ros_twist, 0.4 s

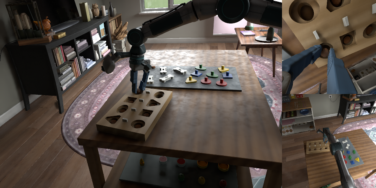R 813 38 48, 11 9 -99, 72 68 14, 22. Base. Camera 483 920 529, 29 -83 -47, -96 -28 -8

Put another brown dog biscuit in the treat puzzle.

twist: {linear: {x: 0.002, y: 0.001, z: -0.001}, angular: {x: 0.00, y: 0.00, z: 0.00}}
gripper: {position: 0.037}
cmd_vel: {linear: {x: 0.000, y: 0.000}, angular: {z: 0.000}}
